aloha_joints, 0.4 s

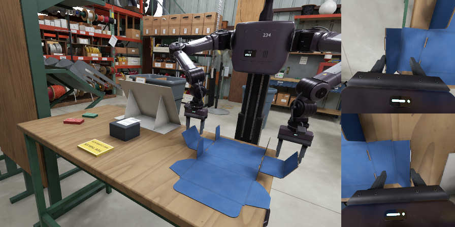R joints 70 41 -100 93 -66 -16 -41, 442 -181 64, 0 2 -100, 1 -100 -2, 67. L joints 81 48 -117 95 -57 -8 -43, 440 247 63, 0 -2 -100, 1 -100 2, 66. Torso joints 893. Base. Camera 1289 202 427, -81 -51 -29, -55 83 6
[1.416, 0.835, -2.034, 1.665, -0.989, -0.144, -0.750, 0.60, 1.218, 0.717, -1.746, 1.620, -1.155, -0.272, -0.715, 0.61, 0.893, 0.000, 0.000, 0.000]

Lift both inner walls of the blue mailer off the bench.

[1.419, 0.812, -2.032, 1.668, -1.008, -0.159, -0.726, 0.60, 1.223, 0.687, -1.747, 1.614, -1.179, -0.286, -0.684, 0.60, 0.893, 0.000, 0.000, 0.000]
